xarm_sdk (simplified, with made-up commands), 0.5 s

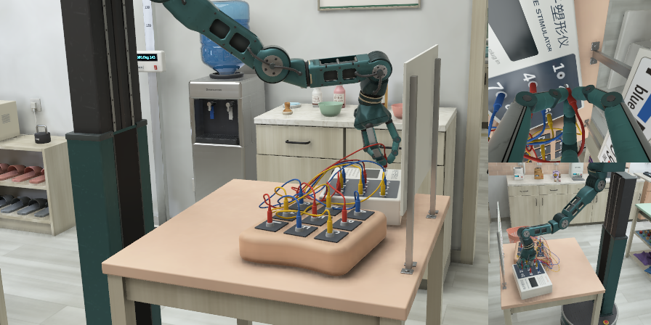R 600 180 139, 32 -17 -93, 76 -53 36, 7, tips 0 -11 151, 11 6 151, -10 6 151. Base. Camera 910 -1449 552, -39 89 -24, 92 39 -4
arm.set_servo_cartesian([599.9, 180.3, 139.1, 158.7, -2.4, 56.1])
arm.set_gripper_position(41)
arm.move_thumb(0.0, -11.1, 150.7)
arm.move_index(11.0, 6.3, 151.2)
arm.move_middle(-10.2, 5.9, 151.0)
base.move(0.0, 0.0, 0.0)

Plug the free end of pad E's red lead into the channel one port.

arm.set_servo_cartesian([601.6, 181.2, 120.7, 153.4, 4.2, 70.4])
arm.set_gripper_position(0)
arm.move_thumb(0.0, -5.2, 147.8)
arm.move_index(0.0, 0.3, 145.2)
arm.move_middle(-0.2, -0.1, 145.1)
